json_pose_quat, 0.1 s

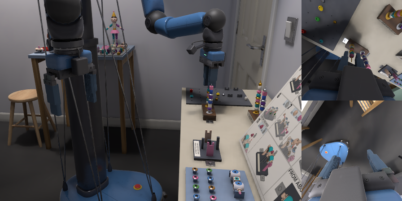R 373 -410 167, 0 0 -100, 0 -100 0, 94. L 488 98 110, 0 0 -100, 80 -60 0, 24. Base. Camera 887 -777 403, -57 74 -36, 80 61 -1
{"right": {"position": [0.373, -0.410, 0.167], "rotation": [0.000, -1.000, 0.000, 0.000], "gripper": 0.094}, "left": {"position": [0.488, 0.098, 0.110], "rotation": [0.001, -0.895, -0.446, 0.001], "gripper": 0.024}, "base": [0.000, 0.000, 0.000]}

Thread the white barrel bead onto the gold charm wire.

{"right": {"position": [0.373, -0.410, 0.168]}, "left": {"position": [0.489, 0.100, 0.132], "rotation": [0.000, -0.895, -0.446, 0.000]}}
